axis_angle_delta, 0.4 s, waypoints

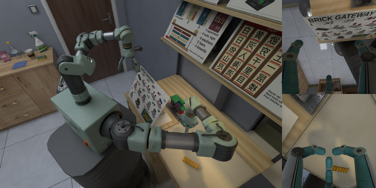R 431 -331 89, 1 0 -100, -18 -98 0, 20, tips 0 -18 133, 15 9 132, -15 9 133. L 483 181 336, 0 0 -100, 0 -100 0, 142, tips 0 82 147, 71 -41 147, -71 -41 147. Base. Camera -127 -508 944, 51 51 -70, 65 -76 -8

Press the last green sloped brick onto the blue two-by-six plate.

right position: -6.4 4.2 -1.8; rotation: 0.00 0.00 1.00 54.0; gripper: 2.0; thumb: 0.0 0.0 0.0; index: 0.0 0.0 0.0; middle: 0.0 0.0 0.0
left position: 0.0 0.0 0.0; rotation: -0.54 0.84 0.01 0.1
base: 0.0 0.0 0.0
